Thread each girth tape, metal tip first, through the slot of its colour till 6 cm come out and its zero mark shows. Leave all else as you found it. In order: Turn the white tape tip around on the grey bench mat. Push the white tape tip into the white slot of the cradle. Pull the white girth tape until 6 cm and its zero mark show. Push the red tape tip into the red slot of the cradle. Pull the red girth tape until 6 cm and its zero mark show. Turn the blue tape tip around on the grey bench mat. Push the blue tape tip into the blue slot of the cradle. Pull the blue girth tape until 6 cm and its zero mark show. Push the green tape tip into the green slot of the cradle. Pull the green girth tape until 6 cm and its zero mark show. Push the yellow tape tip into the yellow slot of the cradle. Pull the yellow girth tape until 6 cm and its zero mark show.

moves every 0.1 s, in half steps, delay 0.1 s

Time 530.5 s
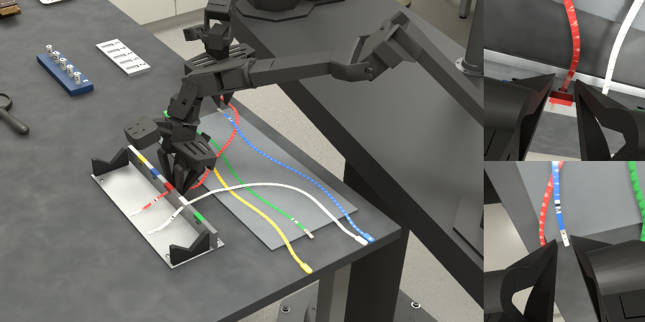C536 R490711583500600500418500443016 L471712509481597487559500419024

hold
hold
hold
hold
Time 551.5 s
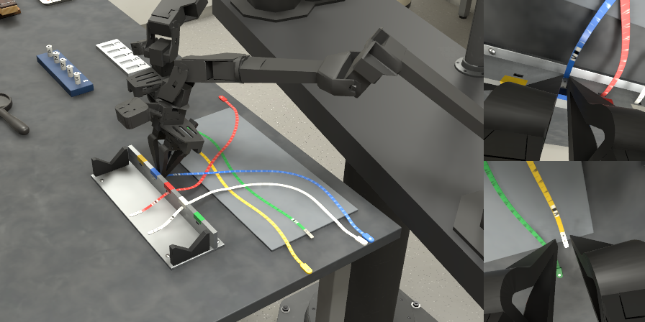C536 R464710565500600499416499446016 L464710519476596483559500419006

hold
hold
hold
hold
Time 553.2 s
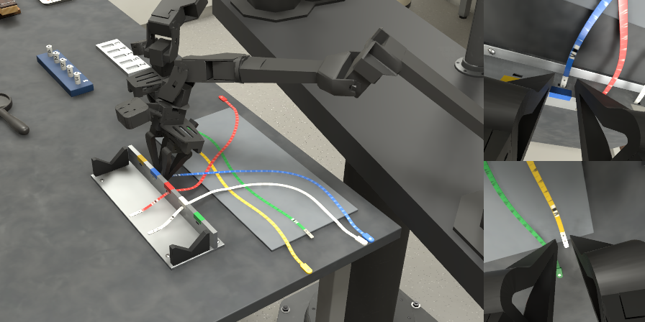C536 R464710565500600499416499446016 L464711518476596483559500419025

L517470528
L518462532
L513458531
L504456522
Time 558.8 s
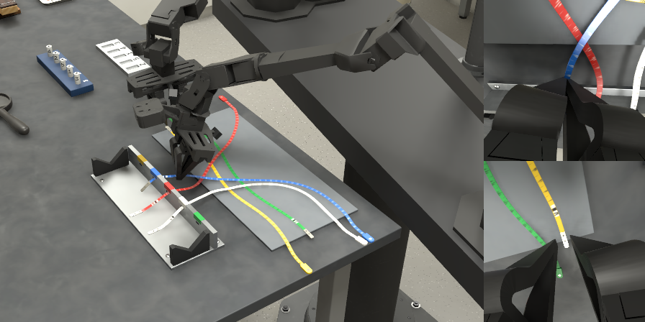C536 R464710565500600500416499446016 L471713520472595490535500406000

L484466522503470508500
L483476530503444506500
L485488532500448504500
L491494525
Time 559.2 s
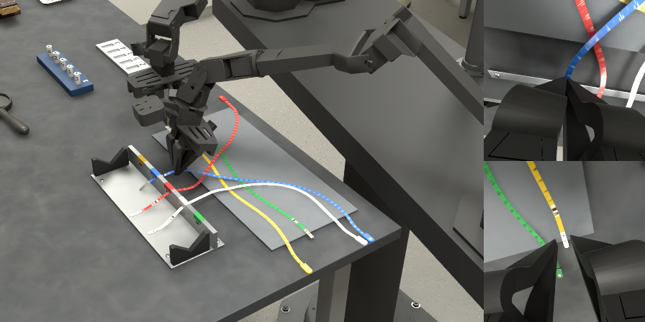C536 R464710565500600500416499446016 L470713523475595484558501418000

L483484508
L471476489500498504500
L459474476
L454474469
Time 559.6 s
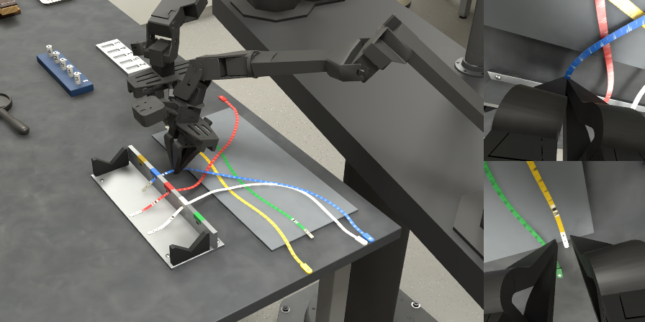C536 R464710565500600500416499446016 L468712523476595483558500419000

L457474470
L466474480
L475476491
L484476500503500506524
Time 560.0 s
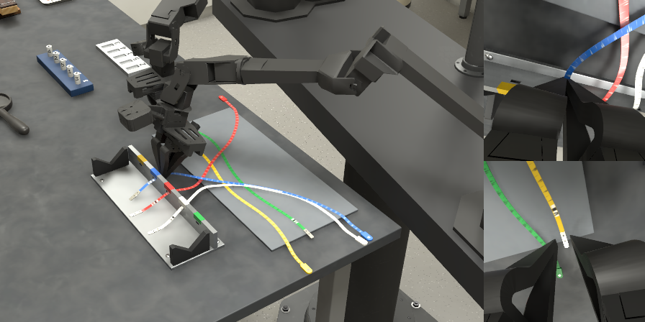C536 R464710565500600500416499446016 L464712519476595482559500419000

hold
hold
hold
hold
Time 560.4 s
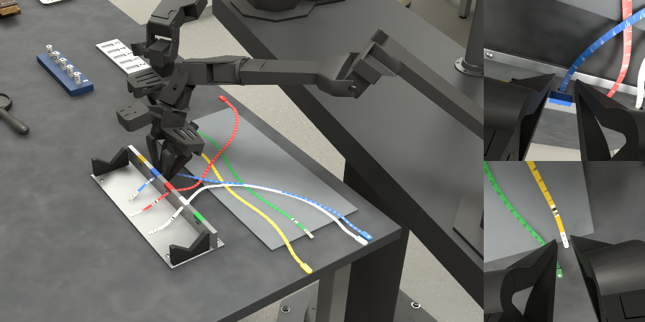C536 R464711565500600500416499446016 L464712519476595483559500419024

hold
hold
hold
hold
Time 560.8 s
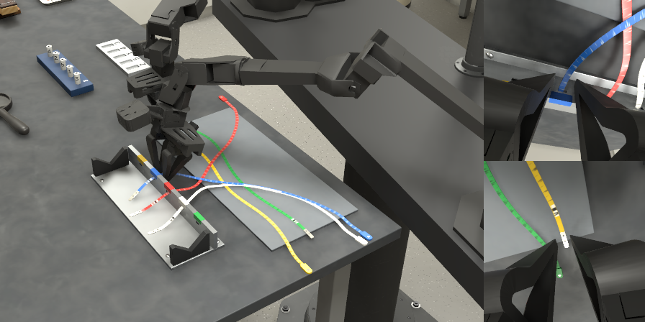C536 R464711565500600500416499446016 L464712519476595483559500419024

hold
hold
hold
hold
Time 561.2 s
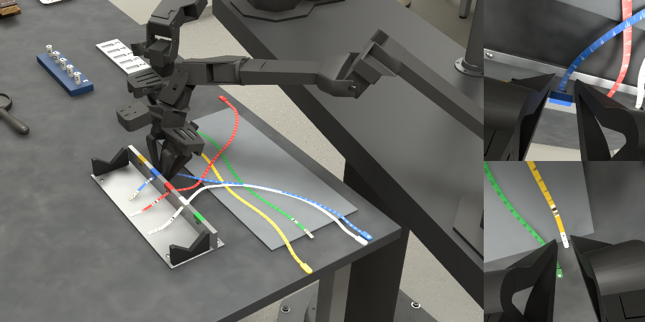C536 R464711565500600500416499446016 L464712519476595483559500419024

hold
hold
hold
hold
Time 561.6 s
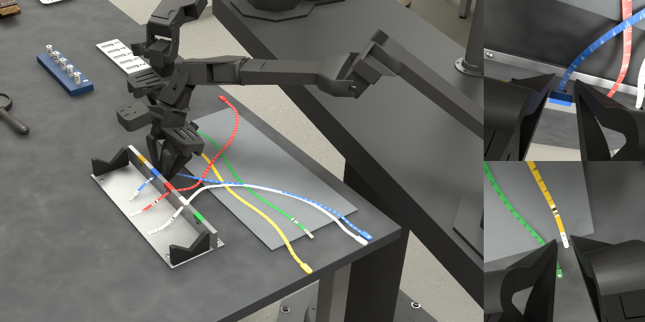C536 R464711565500600500416500446016 L464712519476595483559500419024

hold
hold
hold
hold
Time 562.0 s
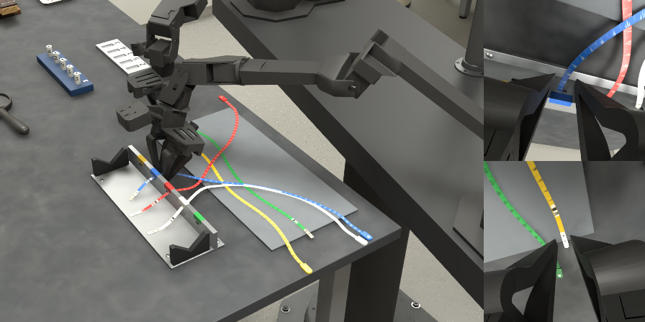C536 R464711565500600500416500446016 L464712519476595483559500419024

hold
hold
hold
hold
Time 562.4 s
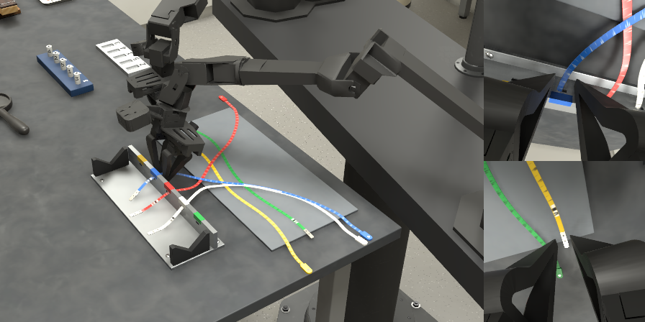C536 R464711565500600500416500446016 L464712519476595483559500419024

L490474501
L495466507
L501458512503504510500
L512458519503518510500
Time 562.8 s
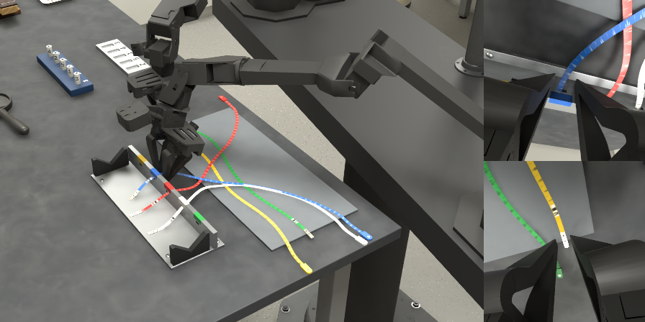C536 R464711565500600500416500446016 L464713519477596482559500419024

L519452526503532512500
L517446528503540512500
L514452523505538510476
L506454515505526510500
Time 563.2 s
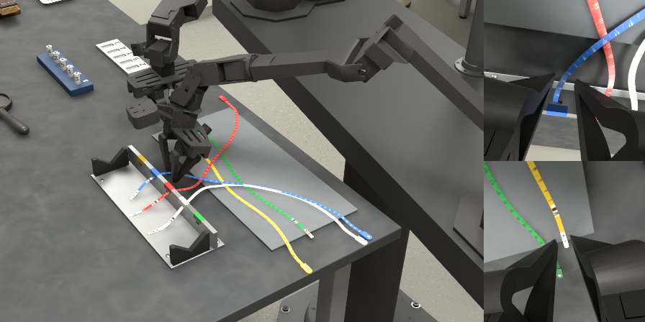C536 R464711565500600500416500446016 L469713521473595487543500410015

hold
hold
L488454505503496510500
L489462509503472508500
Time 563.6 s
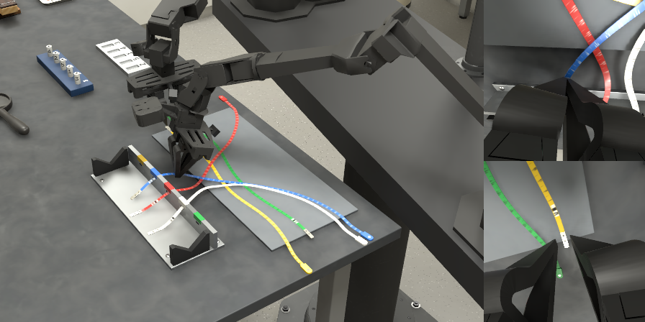C536 R464711565500600500416500446016 L470713522472595489538501407000

L490472515501450506500
L490476517500454504500
hold
L486484503
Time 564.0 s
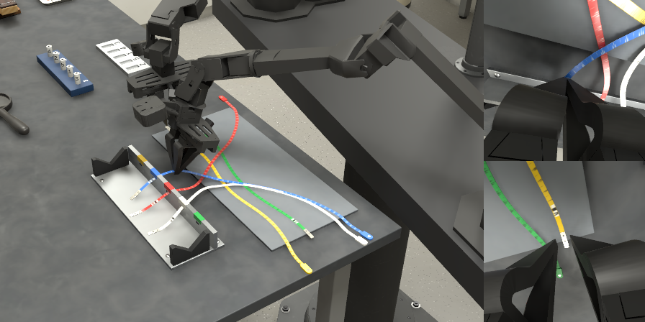C536 R464711565500600500416500446016 L470712523475595483558501419000

L475478491
L461474478
L453472471
L455474471
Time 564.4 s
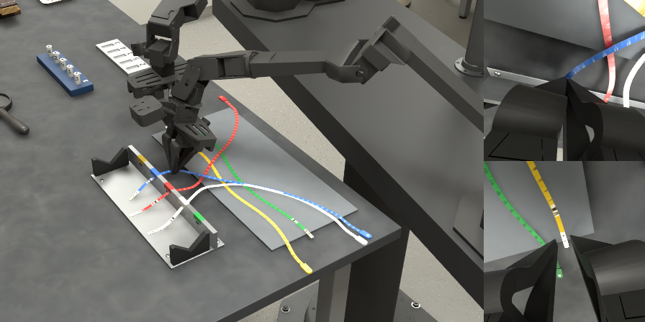C536 R464711565500600500416500446016 L467712522475595483558500419000

L463476478
hold
L484478500502498504524
L488478503
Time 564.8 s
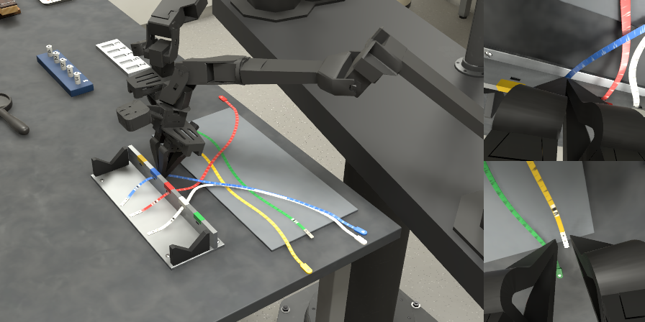C536 R464711565500600500416500446016 L464711519476595482559500419002

hold
hold
hold
hold
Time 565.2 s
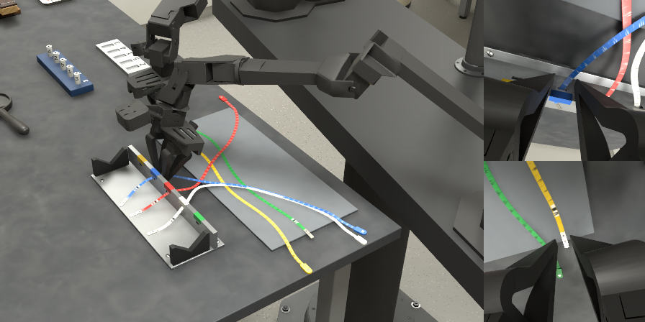C536 R464711565500600500416500446016 L464711519476596483559500419024

hold
hold
hold
hold
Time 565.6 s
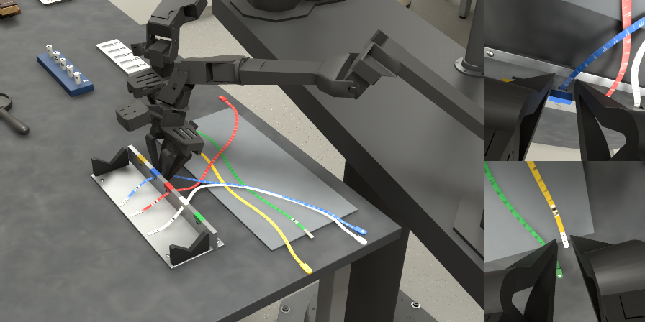C536 R464711565500600500416500446016 L464711519476596483559500419024

hold
hold
hold
hold
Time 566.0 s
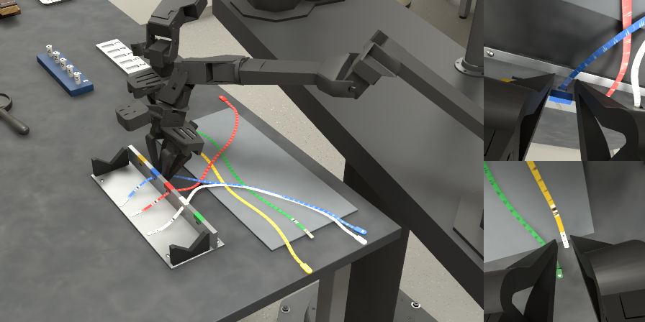C536 R464711565500600500416500446016 L464711519476596483559500419024

hold
hold
hold
hold
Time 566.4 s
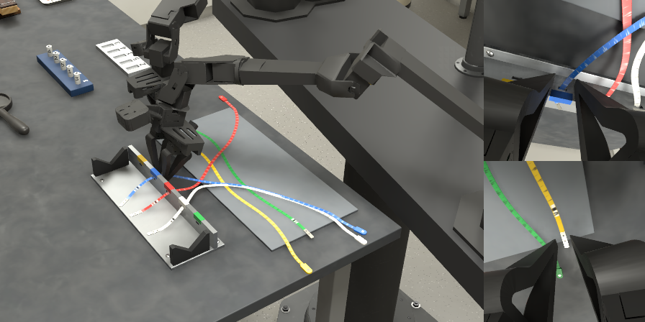C536 R464711565500600500416500446016 L464711519476596483559500419024

hold
hold
hold
hold
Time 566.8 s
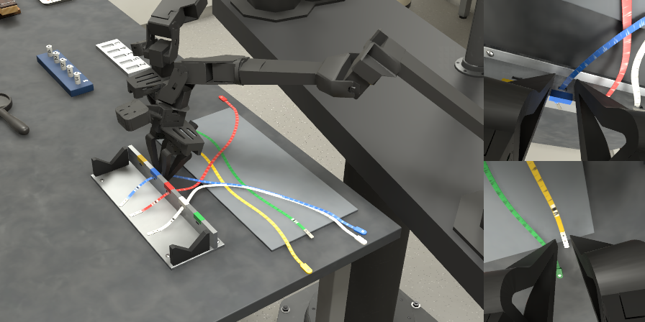C536 R464711565500600500416500446016 L464711519476596483559500419024

hold
hold
hold
hold
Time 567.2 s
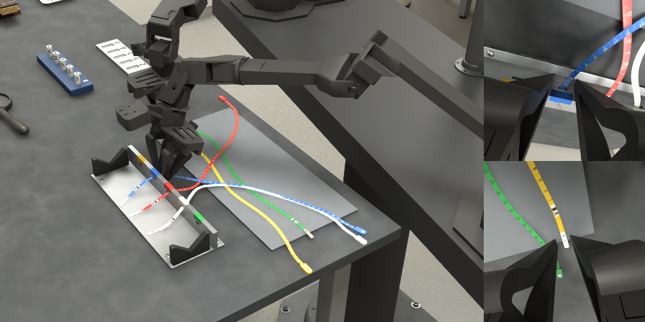C536 R464711565500600500416500446016 L464711519476596483559500419024

hold
hold
hold
hold
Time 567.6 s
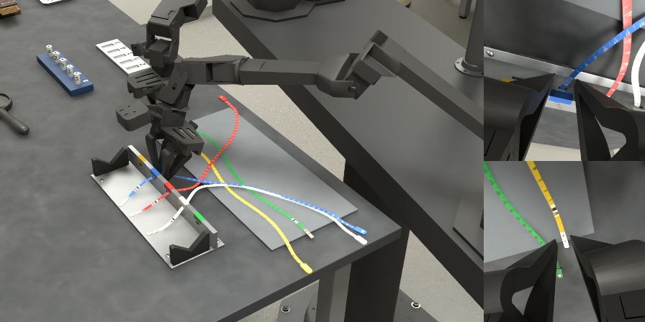C536 R464711565500600500416500446016 L464711519476596483559500419024

hold
L494458505503500506500
L501440506503496508492
L518424496505486506500
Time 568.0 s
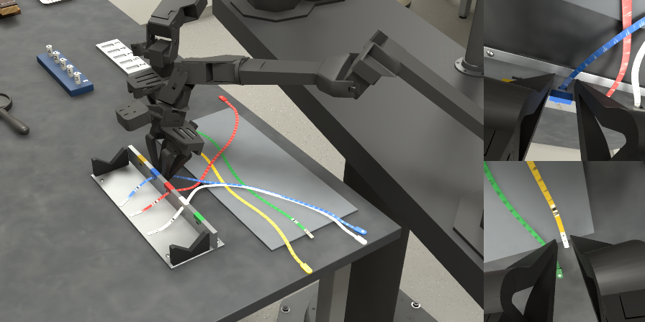C536 R464711565500600500416500446016 L464712519477596482560500420019

L535410486507472505500
L561408471510452503500
L590422456514434499500
L616436439518414496500
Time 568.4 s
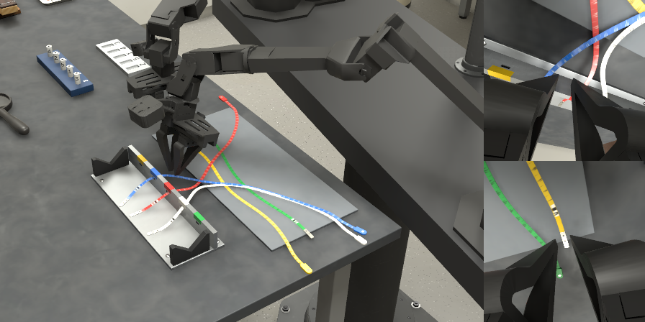C536 R464711565500600500416500447016 L476705514485597481580500440016

L633448424522402498500
L638456419524396499500
L640462419524394501500
L643468422525394503500
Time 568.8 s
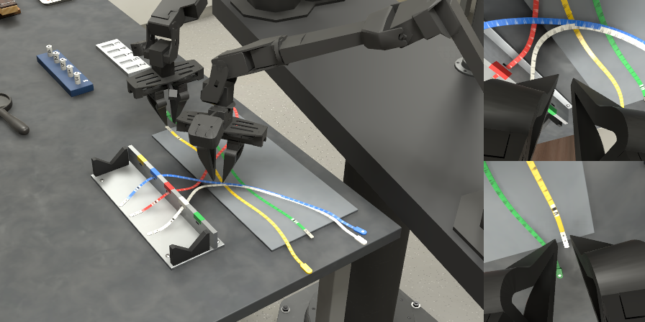C536 R464711565500600500416500447016 L496702503498599486599501488016

L641474427525396505500
L632486436523406510500
L617500443519420510500
L588514458513442511500
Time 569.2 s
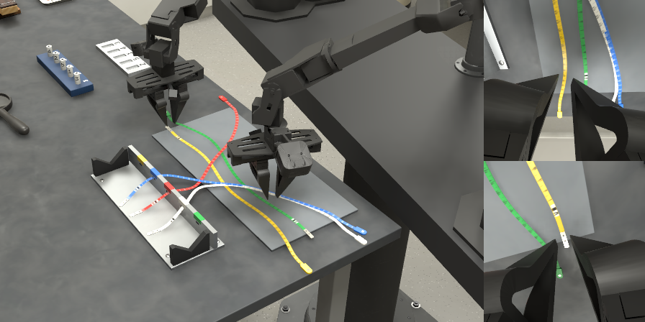C536 R464711565500600500416500447016 L519702491501600497590500543016

L561522471509462509500
L539530484505480506500
L523530490502490502500
L510520495
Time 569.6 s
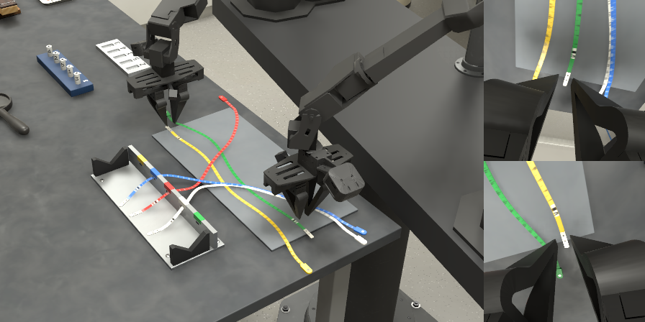C536 R464711565500600500416500447016 L528708488500600501582500557016

L504512498
hold
hold
hold
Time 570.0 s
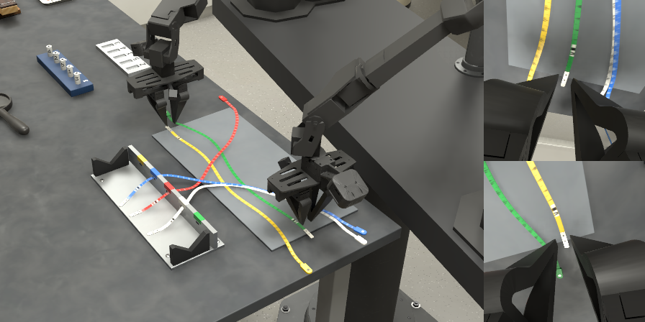C536 R464711565500600500416500447016 L528710487500600501582499557016

hold
hold
hold
hold
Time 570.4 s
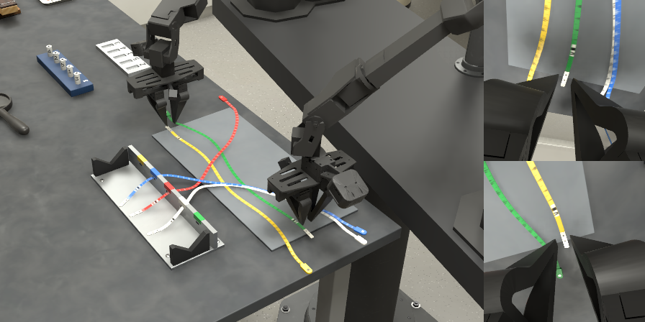C536 R464711565500600500416500447016 L528710487500600501582499557016

hold
hold
hold
hold
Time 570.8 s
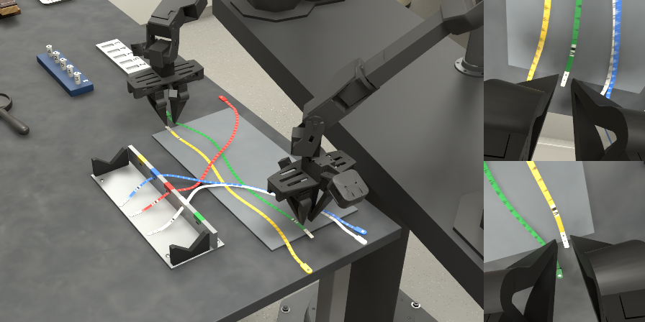C536 R464711565500600500416500447016 L528710487500600501582499557016

hold
hold
hold
hold
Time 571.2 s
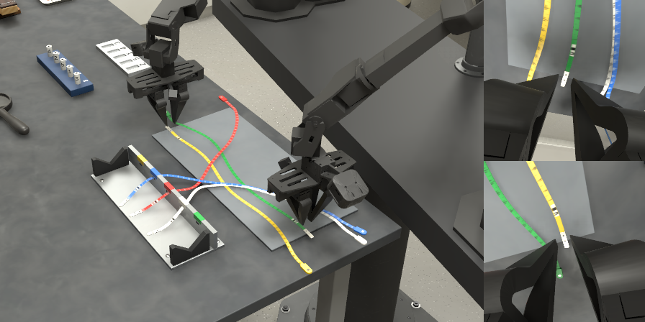C536 R464711565500600500416500447016 L528710487500600501582499557016

hold
L500506500500500500500
L500516500
L502524500502502500500
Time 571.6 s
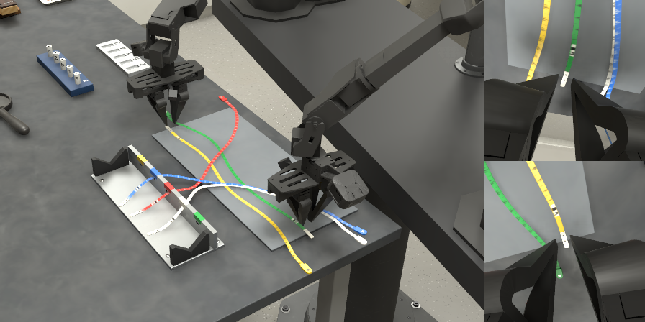C536 R464711565500600500416500447016 L528711487501600501582499557016

L502528500
L502524500
L502518498
L500510498
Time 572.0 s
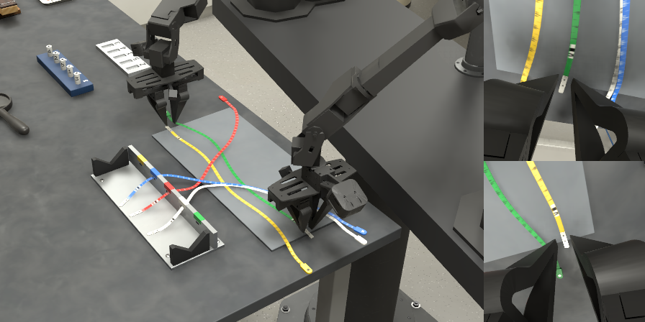C536 R464711565500600500416500447016 L529715488501600501583498556016

hold
L500504498500500500497
hold
L500504500500500500497
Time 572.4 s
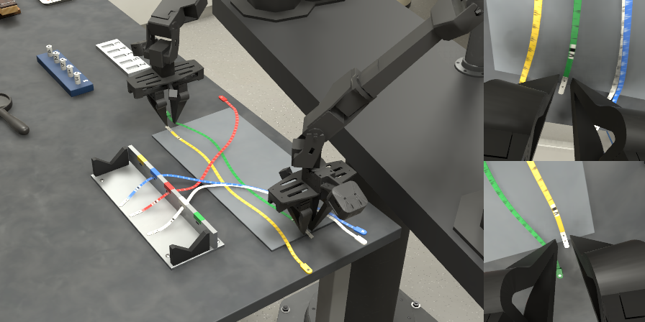C536 R464711565500600500416500447016 L529715487501600501583499556014

hold
L500504500500500500497
hold
L500504500500500500497
hold
L500504500500500500497
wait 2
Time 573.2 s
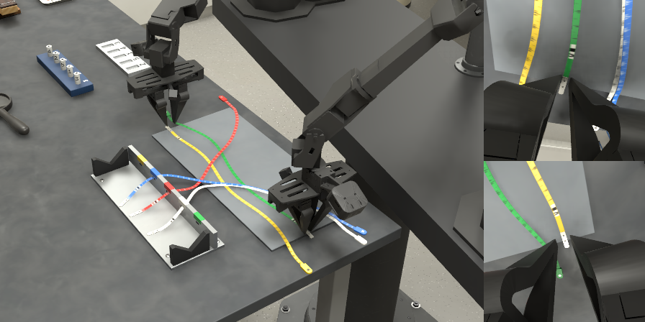C536 R464711565500600500416500447016 L529715487501600501583499556010

hold
L500504500500500500497
hold
L500504498500500500497
hold
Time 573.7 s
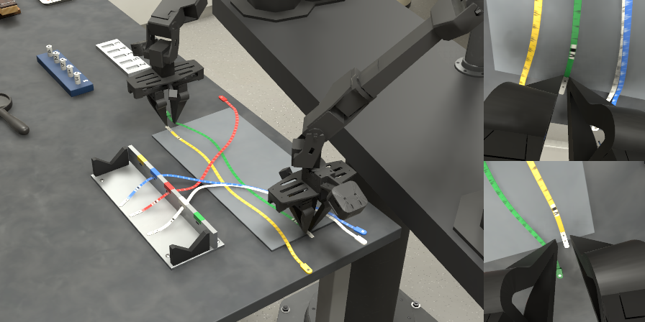C536 R464711565500600500415500447016 L529715487501600501583499556006

hold
L500504498500500500507
hold
hold
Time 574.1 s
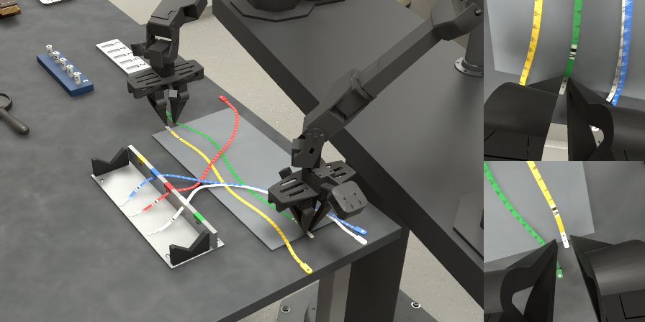C536 R464711565500600500415500447016 L529715487501600501583499556006

hold
hold
hold
hold
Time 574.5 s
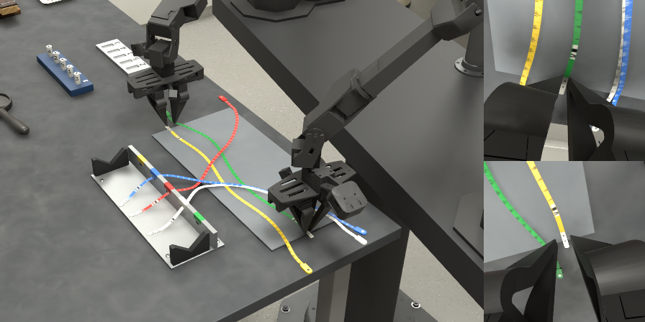C536 R464711565500600500415500447016 L529715487501600501583499556006

L502504500500498500509
hold
hold
L502502500500500500509
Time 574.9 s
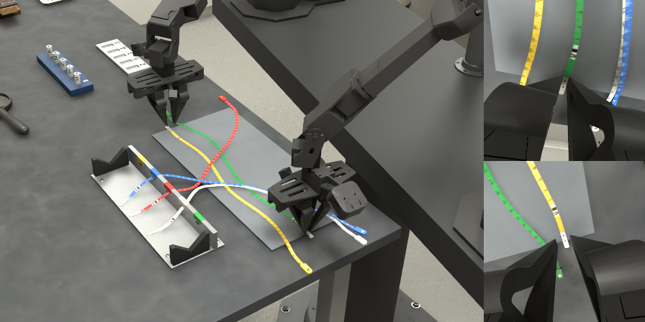C536 R464711565500600500415500447016 L529715487500600501583499556006

hold
L500498500
L494484501500502504500
L484466504501506506500
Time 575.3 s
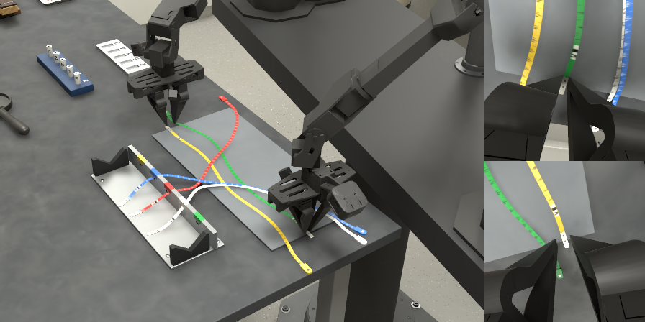C536 R464711565500600500415500447016 L529715487500600501582499557006

L479454506501518508509
L469444511499532508500
L460452518496554504500
L455464527494574501500
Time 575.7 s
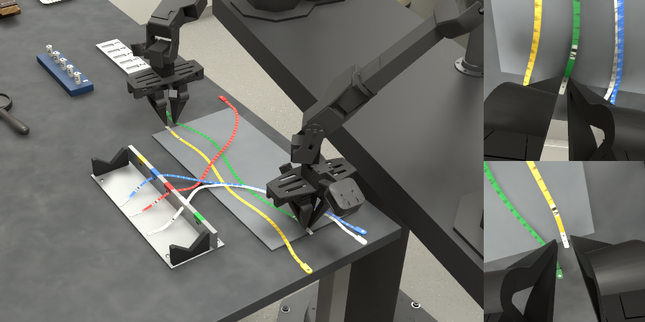C536 R464711565500600500415500447016 L528712488501600501588499547006

L447472534492592501500
L440482541490602501500
L429484548486606503500
L419484551485606508500
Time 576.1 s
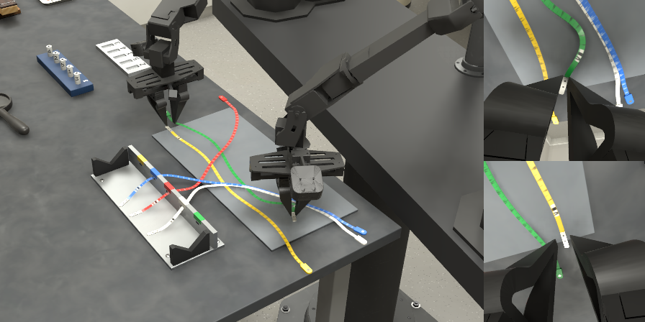C536 R464711565500600500415500447016 L519708494501600495599499489006

L410486546483604512500
L405490532484600516500
L400494509484586518500
L394496485486572520500
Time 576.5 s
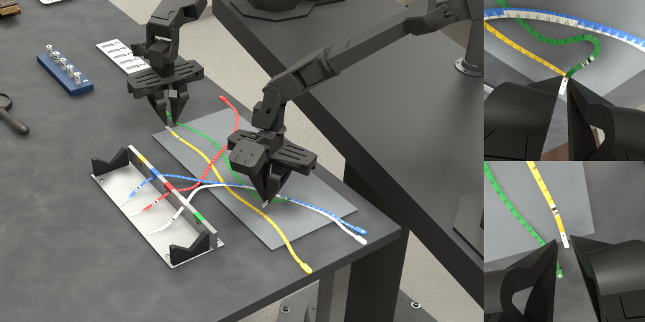C536 R464711565500600500415500447016 L509708499493599489581500442006

L398498469490550519500
L405498458494532517500
L423498460497516512500
L442498470
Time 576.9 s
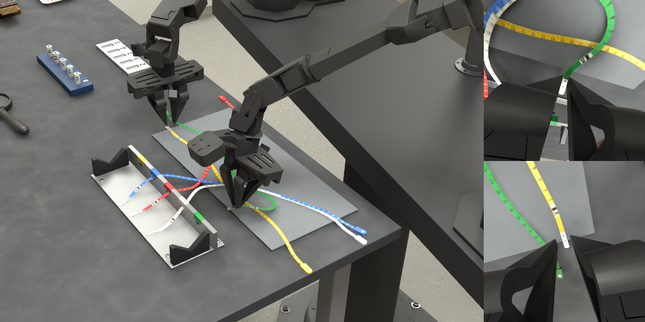C536 R464711565500600500415500447016 L495710495482598487561501420006

L458494482
L467490491500500504500
L473488495
L479486496
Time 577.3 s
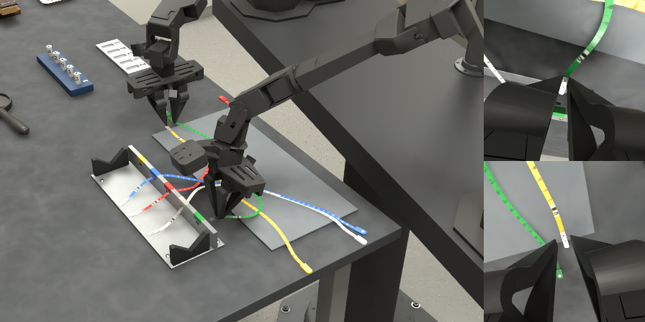C536 R464711565500600500415500447016 L490711492481597487559501419006

L483486496
hold
hold
hold
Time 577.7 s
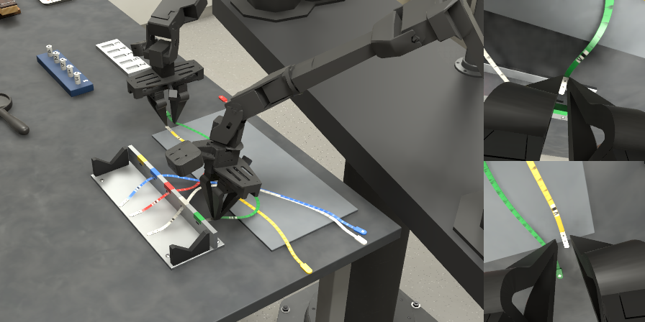C536 R464711565500600500415500447016 L489711491481597487559500419006

hold
hold
hold
hold
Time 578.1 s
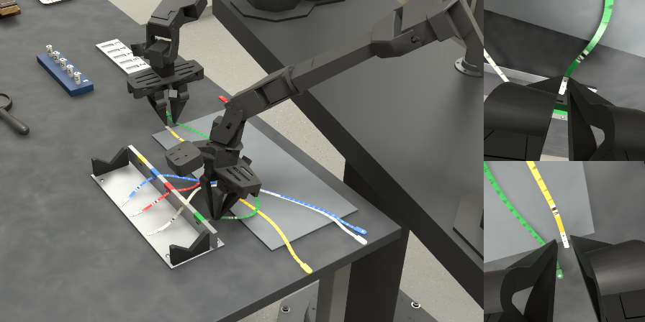C536 R464711565500600500415500447016 L489711491481597487559501420006

L485486496
L483484494
L481484492500500504500
L479484492
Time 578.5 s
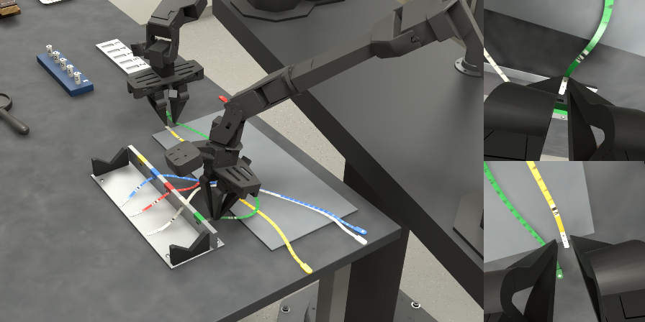C536 R464711565500600500415500447016 L489711491481597487559500419006

L479484492
L479482492
L479482492
L479482492
